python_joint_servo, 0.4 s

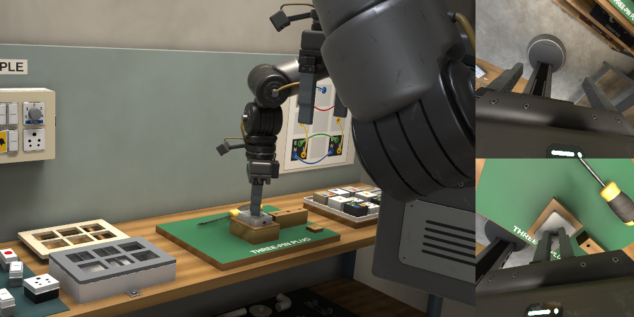R joints 101 32 -123 81 -64 13 103, 592 -327 944, 0 0 -100, 60 -80 0, 15. L joints 147 -4 -101 114 -47 45 -140, 313 -48 1227, 0 0 -100, 0 -100 0, 110. Torso joints 784. Camera -69 762 1344, 54 -81 -22, -82 -56 7
right.servo_j([1.768, 0.564, -2.148, 1.421, -1.123, 0.232, 1.791])
right.gripper.move(0.015)
left.servo_j([2.564, -0.070, -1.758, 1.984, -0.829, 0.778, -2.444])
left.gripper.move(0.110)
torso.move(0.784)

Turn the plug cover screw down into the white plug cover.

right.servo_j([1.795, 0.553, -2.206, 1.437, -1.073, 0.252, 0.905])
left.servo_j([2.565, -0.070, -1.757, 1.984, -0.829, 0.779, -2.443])
